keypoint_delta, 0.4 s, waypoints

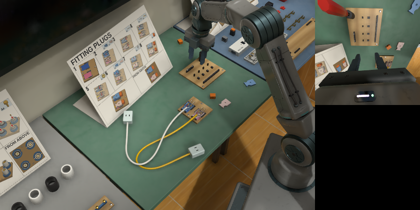R 131 1040 1129, -6 100 -8, 78 0 -62, 44. Base. Camera 1932, -2 76 65, 100 2 0

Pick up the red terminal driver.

R525452605502501489528501546
